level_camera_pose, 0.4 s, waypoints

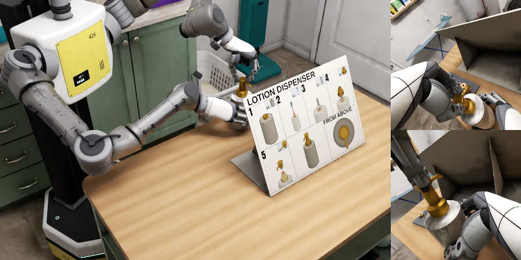R 136 836 1142, 57 53 63, 74 0 -67, 69, tips 12 9 134, 25 93 136, 6 94 136, -11 90 132. L 139 714 1146, 0 100 0, -99 0 -11, 19, tips 16 -32 134, 26 -67 136, 7 -68 135, -11 -46 60. Base. Camera 906, -1 63 78, 100 2 0
R534709536557553563574500433069t500500500i500500500m500500500r500500500 L535679537500600500401500489019t500500500i500500500m500500500r500500500 B500500500

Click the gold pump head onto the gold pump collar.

R534709536557553563574500433072t500498500i500503500m500503500r500502500 L535678537500600500401500489023t500503500i500498499m500498500
